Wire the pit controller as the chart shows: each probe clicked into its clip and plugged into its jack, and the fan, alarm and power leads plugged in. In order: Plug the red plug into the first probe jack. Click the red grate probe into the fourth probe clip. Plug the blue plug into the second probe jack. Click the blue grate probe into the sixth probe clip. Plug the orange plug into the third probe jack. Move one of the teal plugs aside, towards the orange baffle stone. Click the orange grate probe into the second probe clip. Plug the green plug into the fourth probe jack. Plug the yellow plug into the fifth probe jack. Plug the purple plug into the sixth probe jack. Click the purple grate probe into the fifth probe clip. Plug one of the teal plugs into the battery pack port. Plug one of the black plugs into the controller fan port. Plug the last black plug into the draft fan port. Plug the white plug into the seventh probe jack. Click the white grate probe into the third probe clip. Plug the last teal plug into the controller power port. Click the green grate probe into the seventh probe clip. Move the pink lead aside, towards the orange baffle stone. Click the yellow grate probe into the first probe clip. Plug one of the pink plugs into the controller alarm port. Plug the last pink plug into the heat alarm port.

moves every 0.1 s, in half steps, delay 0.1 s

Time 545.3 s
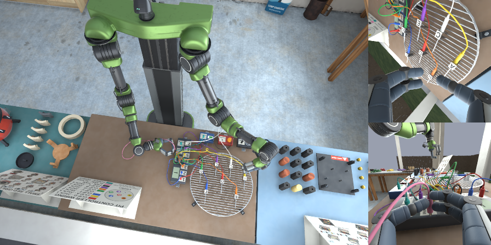C566 R488865364597499475475493403001t500491626i512508630m488510630e411821434 L592836321445579474580559512022t500520629i512481631m488481630e553805396

R511496499500498500500
R522494495
R529494493
R535496492
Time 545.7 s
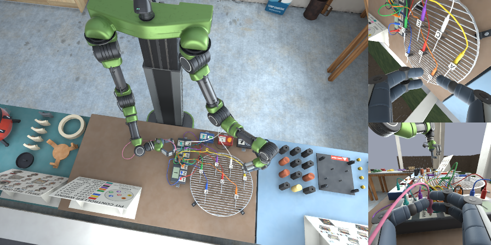C566 R490864364597499475476493403001t500491626i512508630m488510630e412821433 L592836321445579474580559512022t500520629i512481631m488481630e553805396

R534498494
R528498495
R519498497
hold
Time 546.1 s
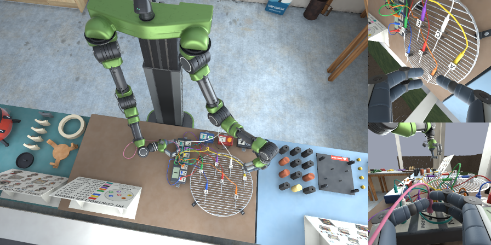C566 R496864362597499476476493403001t500491626i512508630m488510630e414820430 L592836321445579474580559512022t500520629i512481631m488481630e553805396

R504498501
hold
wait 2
R502500500502500500500
R504502499504500501500
